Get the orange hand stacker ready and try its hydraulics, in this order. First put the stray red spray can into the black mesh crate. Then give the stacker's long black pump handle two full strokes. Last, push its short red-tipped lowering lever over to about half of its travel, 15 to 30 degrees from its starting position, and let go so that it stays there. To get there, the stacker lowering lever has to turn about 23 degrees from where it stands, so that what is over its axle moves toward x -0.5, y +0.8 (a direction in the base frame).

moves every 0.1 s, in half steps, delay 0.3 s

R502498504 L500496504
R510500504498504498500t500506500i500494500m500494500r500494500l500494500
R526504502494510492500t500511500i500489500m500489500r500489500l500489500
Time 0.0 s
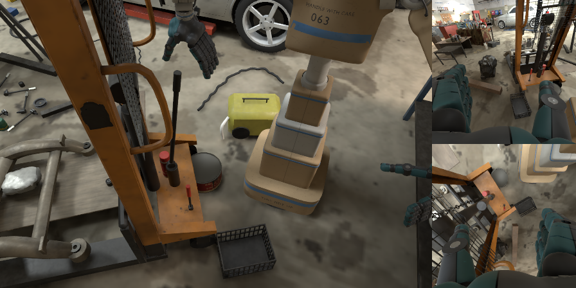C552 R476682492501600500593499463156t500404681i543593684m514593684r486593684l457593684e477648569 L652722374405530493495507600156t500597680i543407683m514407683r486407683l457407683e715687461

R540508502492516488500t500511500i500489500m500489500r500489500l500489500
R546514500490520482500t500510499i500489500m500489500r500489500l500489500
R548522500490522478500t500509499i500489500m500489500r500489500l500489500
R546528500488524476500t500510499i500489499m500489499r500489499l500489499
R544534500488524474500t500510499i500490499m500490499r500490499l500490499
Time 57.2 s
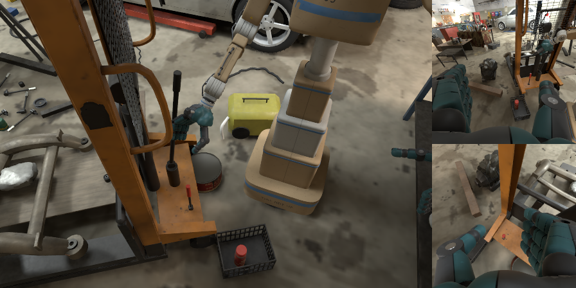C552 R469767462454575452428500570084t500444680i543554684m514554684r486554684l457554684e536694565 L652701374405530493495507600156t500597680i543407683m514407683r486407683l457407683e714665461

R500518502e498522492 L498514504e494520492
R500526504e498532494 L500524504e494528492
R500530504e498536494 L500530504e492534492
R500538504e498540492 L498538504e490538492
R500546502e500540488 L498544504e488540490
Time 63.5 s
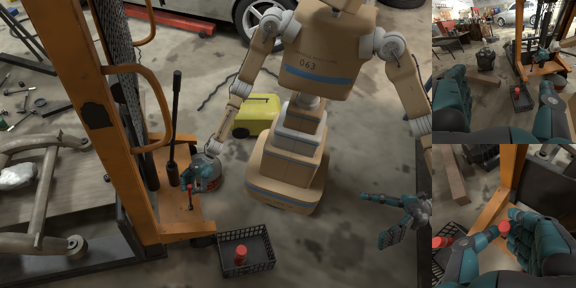C552 R469863460452574452428499570014t500478678i543518683m514518683r486518683l457518683e536766550 L652773374405530493495507600156t500597680i543407683m514407683r486407683l457407683e716739461

R550510508496500506500
R542510506496500504500
R532508504498498502500
R524506502498498500500
R514502500
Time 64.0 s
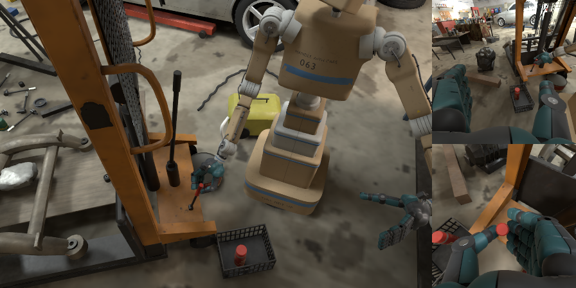C552 R481865463446569451429493570014t500478679i543518683m514518683r486518683l457517683e547769554 L652773374405530493495507600156t500597680i543407683m514407683r486407683l457407683e716739461

R508500500498500498500
hold
R504498498
hold
hold
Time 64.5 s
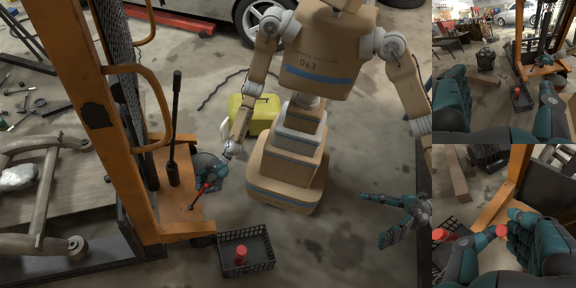C552 R486867464444567451429492570014t500478679i543517683m514518683r486517683l457517683e550770554 L652773374405530493495507600156t500597680i543407683m514407683r486407683l457407683e716739461

R504492500t500510496i500495498m500495498r500495498l500495498
R506486500t500502500i500499500m500499500r500499500l500499500
R506482500t500499500i500501500m500501500r500501500l500501500
R506476502498500498500t500499500i500501500m500501500r500501500l500501500
R504472504498500498500t500498499i500502499m500502499r500502499l500502499
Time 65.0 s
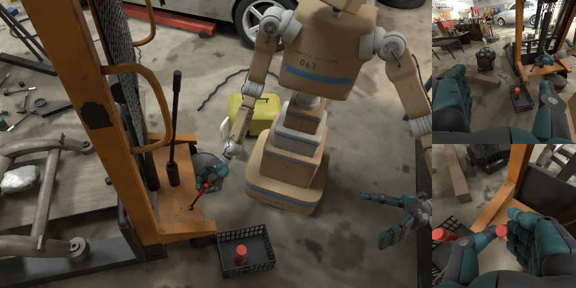C552 R486867464444567451429492570014t500477679i543518683m514518683r486518683l457517683e551770554 L652773374405530493495507600156t500597680i543407683m514407683r486407683l457407683e716739461

R504468504500500498500t500498499i500502499m500502499r500502499l500502499
R502462506500500498500t500492500i500509500m500509500r500509500l500509500
R504454510500500496500t500484500i500514500m500514500r500515500l500514500
R508440512500500496500t500476501i500517501m500517501r500518501l500517501
R512426512500500494500t500474500i500518500m500518500r500518500l500518500
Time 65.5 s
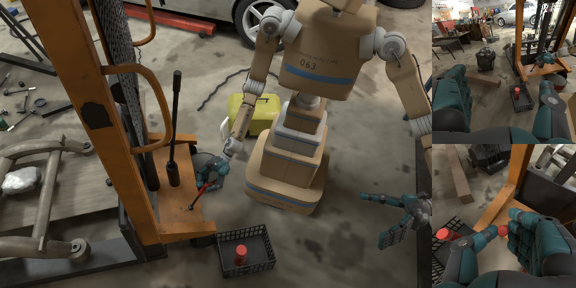C552 R487863464446568451429493570019t500475679i543520683m514520683r486520683l457520683e553771559 L652773375405530493495507600156t500597680i543407683m514407683r486407683l457407683e716739461

R514418514500500494500t500478500i500519500m500519500r500519500l500519500
R514412514502500494500t500481500i500520500m500520500r500520500l500520500
R514410514502500494500t500484500i500519500m500519500r500519500l500519500
R512410514500500494500t500490501
R512422512500500494500
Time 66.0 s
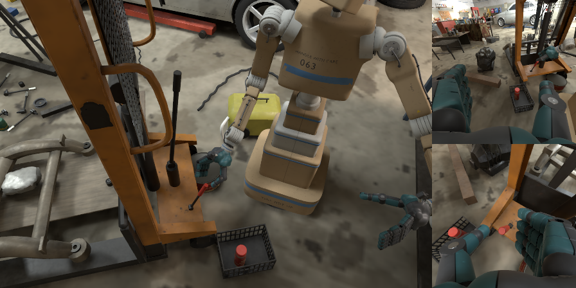C552 R491845466449571451428496570067t500450680i543543683m514543683r486543683l457543683e557771570 L652773374405530493495507600156t500597680i543407683m514407683r486407683l457407683e716739461

R508438510500500494500t500498500
R504464506t500499500
R500486504
hold
hold
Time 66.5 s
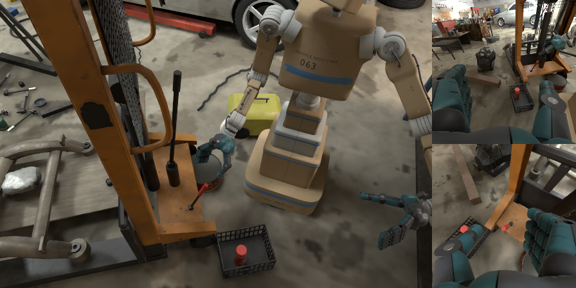C552 R495823469454574452428500569099t500436681i543561684m514561684r486561684l457561684e558770577 L652773374405530493495507600156t500597680i543407683m514407683r486407683l457407683e716739461

hold
hold
R498500502
hold
R498498502
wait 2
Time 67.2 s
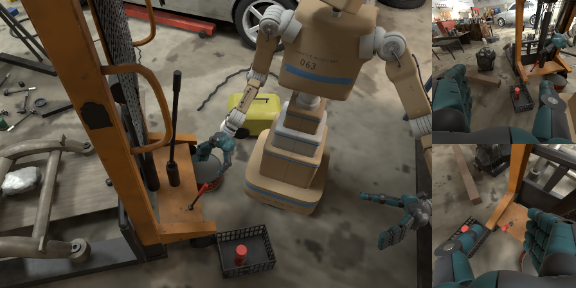C552 R495822470454574452428500569100t500436680i543561684m514561684r486561684l457561684e558770578 L652773374405530493495507600156t500597680i543407683m514407683r486407683l457407683e716739461

hold
hold
hold
hold
hold
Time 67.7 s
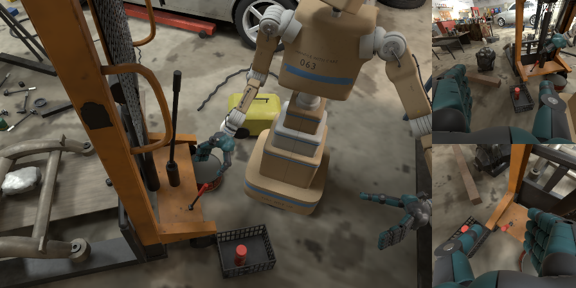C552 R495822470454574452428500569100t500436680i543561684m514561684r486561684l457561684e558770578 L652773374405530493495507600156t500597680i543407683m514407683r486407683l457407683e716739461

hold
hold
hold
hold
hold
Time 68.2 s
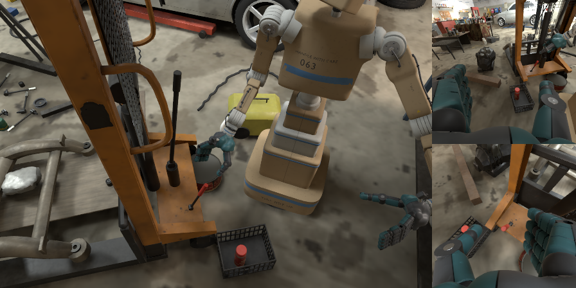C552 R495822470454574452428500569100t500436680i543561684m514561684r486561684l457561684e558770578 L652773374405530493495507600156t500597680i543407683m514407683r486407683l457407683e716739461

done
